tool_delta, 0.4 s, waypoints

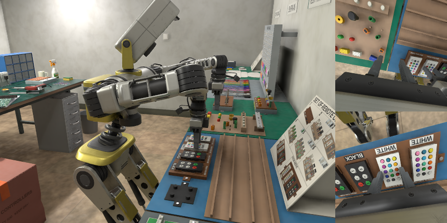R 120 462 1004, 0 100 0, 26 0 96, 45. L 234 355 1196, 0 100 0, -26 0 -96, 45. Base. Camera 1300, 0 30 95, 100 1 0

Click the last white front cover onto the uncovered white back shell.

R500500517 L500500500 B500500500
